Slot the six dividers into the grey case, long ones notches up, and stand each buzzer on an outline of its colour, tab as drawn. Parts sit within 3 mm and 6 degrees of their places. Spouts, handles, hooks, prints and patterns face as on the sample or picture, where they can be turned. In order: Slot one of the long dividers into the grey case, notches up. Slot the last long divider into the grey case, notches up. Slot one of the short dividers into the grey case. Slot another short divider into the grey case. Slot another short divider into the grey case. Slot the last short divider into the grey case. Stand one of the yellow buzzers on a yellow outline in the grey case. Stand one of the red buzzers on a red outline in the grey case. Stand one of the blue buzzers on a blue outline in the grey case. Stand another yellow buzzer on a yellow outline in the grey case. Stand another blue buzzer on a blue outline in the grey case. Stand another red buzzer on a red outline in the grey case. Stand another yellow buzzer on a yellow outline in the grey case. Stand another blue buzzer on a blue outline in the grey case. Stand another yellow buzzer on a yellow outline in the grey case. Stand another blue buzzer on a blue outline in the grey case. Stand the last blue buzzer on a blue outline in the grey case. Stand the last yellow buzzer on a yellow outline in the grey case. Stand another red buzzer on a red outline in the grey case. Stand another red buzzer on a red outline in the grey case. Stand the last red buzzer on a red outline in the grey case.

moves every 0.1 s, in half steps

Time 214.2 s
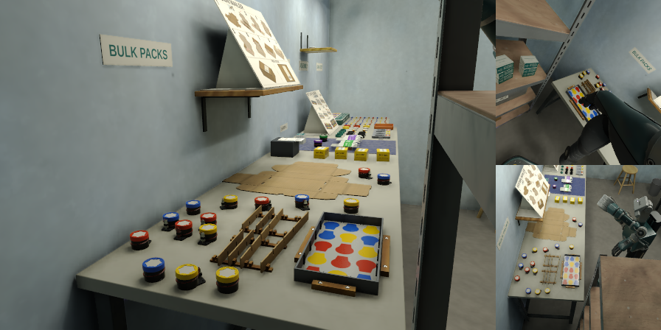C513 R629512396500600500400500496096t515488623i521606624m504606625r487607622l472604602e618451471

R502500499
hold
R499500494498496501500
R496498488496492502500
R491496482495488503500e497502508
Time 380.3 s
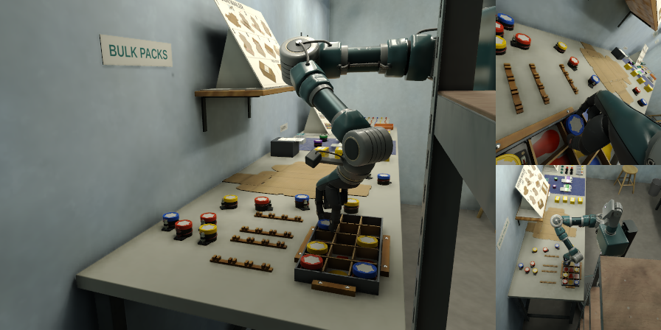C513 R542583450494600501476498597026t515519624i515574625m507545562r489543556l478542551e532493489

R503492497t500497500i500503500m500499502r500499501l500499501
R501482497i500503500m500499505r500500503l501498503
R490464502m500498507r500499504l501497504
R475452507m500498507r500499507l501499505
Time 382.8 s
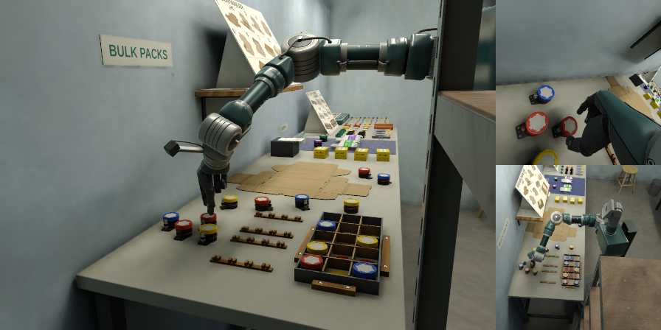C513 R472578469499600501471499596030t515516624i515578625m507543574r490541566l479539559e534491494

R500520500
R502518499
R504516498500502500500
R501512497
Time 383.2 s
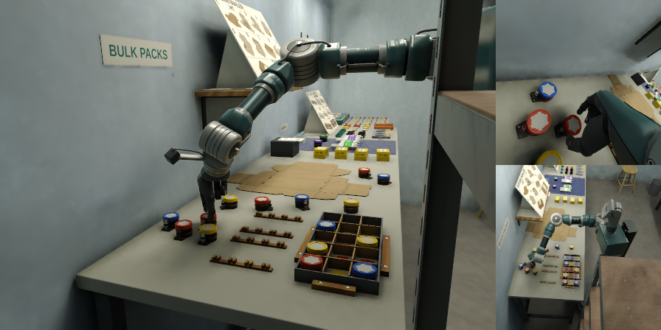C513 R472582469499600501471498596030t515516624i515578625m507543574r490541566l479539559e533493493

R501508497t500503500i500498500
R501504497500498500500t500505500i500495500
R504500498
Rt500504500i500495500
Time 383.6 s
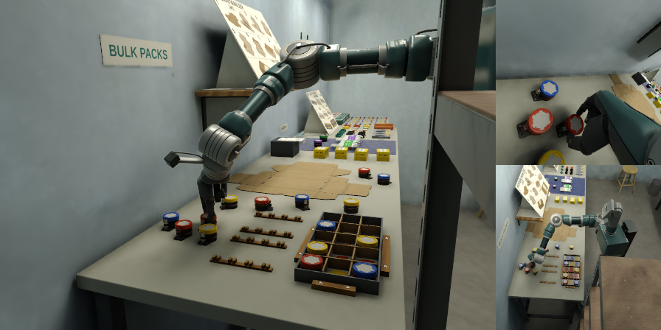C513 R472584469499600501471499596024t515519624i515574625m507543574r490541566l479539559e533494492

Rt500504500i500495500
Rt499501500i500498500
Rt500507499i501493499m500500499r500500498l500500499
Rt501512497i502488497m500500497r500500497l500500497
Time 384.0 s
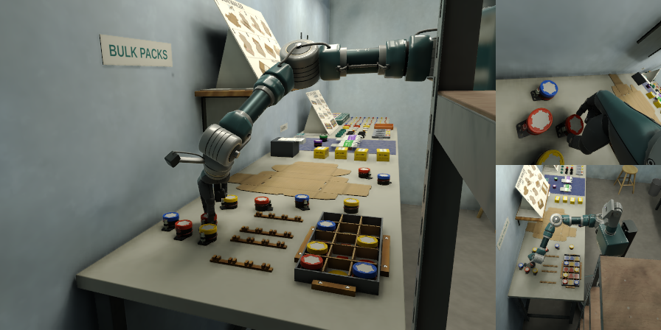C513 R472584469499600501471499596023t515520624i515573626m507543574r490541566l479539559e533494493

R501490497t501512498l501500497
R501478497t501512498i501488498m500500497r500500497
R503454497t501511498i501489498m500500497r500500497l501501498
R511436495i501490498m500500497l500500498
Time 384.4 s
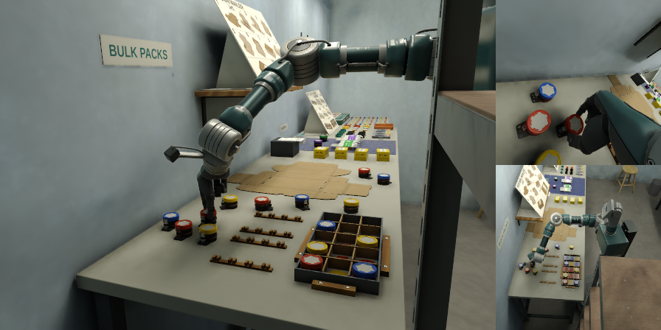C513 R472580469499600501471499596022t515521624i515572625m507543570r490540562l479539556e534491494

R536438484501498502500t501510498i501490498m500500497r500500497l500500498
R563456469500496500500m500500497l500500498
R591476454502494499500m500500497r500501497l500501498
R611492443502494499500
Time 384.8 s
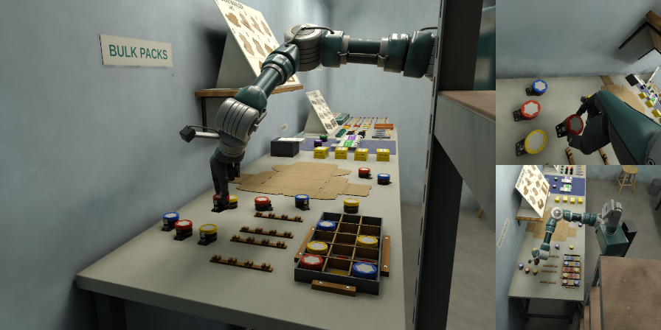C513 R484570464498600501469498595022t515521624i515572625m507543566r490540559l479540553e536483498

R624500440500494500500i501491498m500500497r500501498l500501498
R626500439499494498500m500501498r500501498
R626500439499494498500l500501499
R626502439499494498500m500501499r500501499
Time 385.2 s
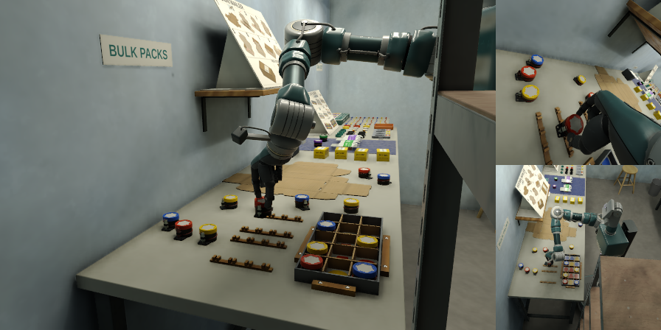C513 R510570452498600501465498593022t515521624i515572625m507544563r490542557l478541551e535481496

R624502440499494498500
R619502442501496497500
R599508451502496499500
R571514463
